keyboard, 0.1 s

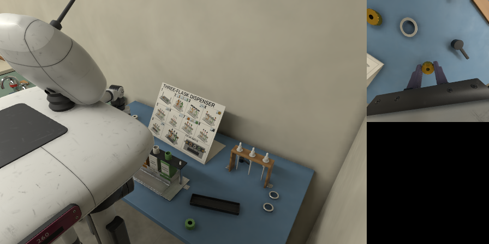R -356 802 1151, -1 100 -1, -96 -1 -26, 29. Base. Camera 852, -1 56 83, 100 1 0

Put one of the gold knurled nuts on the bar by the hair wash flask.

> d8 r10 s16 q5 x29
